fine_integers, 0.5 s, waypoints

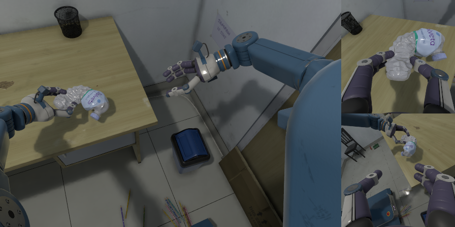R 635 -107 968, 16 86 -49, 89 -33 -30, 71, tips 0 -44 146, 12 43 146, -12 43 146. L 776 203 850, 56 -61 -56, -82 -51 -26, 41, tips 0 34 145, 12 -16 146, -12 -32 146. Camera 249 102 1500, 46 -27 -85, -38 -92 9
63525,-10683,96793,-19048,-10895,-8304,7070,0,-4431,14564,1152,4349,14625,-1151,4349,14625,77625,20273,84976,21724,-14036,13262,4087,0,3377,14507,1151,-1616,14633,-1152,-3224,14618

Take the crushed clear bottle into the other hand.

63911,-8864,95792,-19043,-10880,-8322,7099,0,-4488,14493,1151,4387,14626,-1152,4387,14626,72890,11617,88952,14423,-22557,14961,2587,0,2277,14307,1151,-916,14433,-1151,-2124,14418
